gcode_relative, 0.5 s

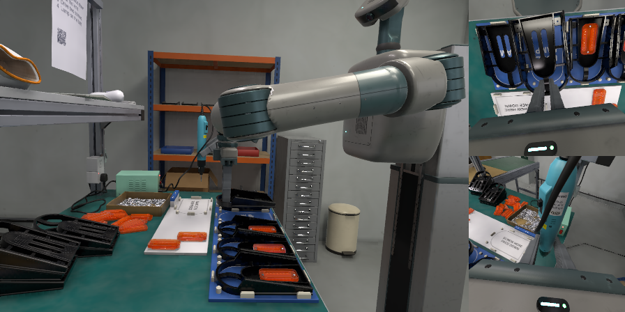R 622 -307 179, 77 28 -58, 34 -94 -1, 36. L 520 -25 71, 0 0 -100, -9 100 0, 13. Base. Camera 531 885 328, -4 -99 -13, -100 3 4

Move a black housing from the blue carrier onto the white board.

T1 G91 G1 X0.0 Y0.0 Z0.0 A0.0 B0.0 C0.0 S25.7
T2 G91 G1 X44.9 Y-17.5 Z2.1 A-0.4 B-0.2 C34.1 S0.0
